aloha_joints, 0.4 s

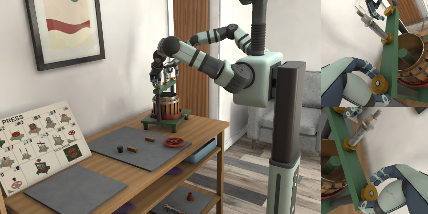R joints 129 21 42 77 25 -29 -57, 621 -114 273, -2 -1 -100, 75 66 -2, 44, tips 13 12 105, 20 68 105, 5 69 105, -8 35 53. L joints 126 33 62 95 47 -10 -54, 567 112 271, -1 0 -100, -84 54 1, 44, tips 12 -11 104, 20 -67 105, 5 -68 105, -9 -34 53. Torso joints 822. Base. Camera -401 1368 643, 58 -76 -30, -80 -59 -5
[2.207, 0.572, 1.081, 1.657, 0.829, -0.179, -0.936, 0.55, 0.012, -0.011, 0.104, 0.020, -0.067, 0.105, 0.005, -0.068, 0.105, -0.009, -0.034, 0.053, 2.255, 0.369, 0.725, 1.343, 0.436, -0.512, -0.997, 0.54, 0.013, 0.012, 0.105, 0.020, 0.068, 0.105, 0.005, 0.069, 0.105, -0.008, 0.035, 0.053, 0.822, 0.000, 0.000, 0.000]

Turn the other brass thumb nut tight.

[2.232, 0.323, 1.111, 1.634, 1.232, 0.038, -0.107, 0.41, 0.013, -0.016, 0.104, 0.020, -0.061, 0.105, 0.005, -0.063, 0.105, -0.009, -0.034, 0.056, 2.059, 0.250, 0.636, 0.855, 0.101, -1.211, -1.498, 0.41, 0.013, 0.018, 0.105, 0.020, 0.062, 0.105, 0.006, 0.063, 0.105, -0.008, 0.034, 0.055, 0.821, 0.000, 0.000, 0.000]
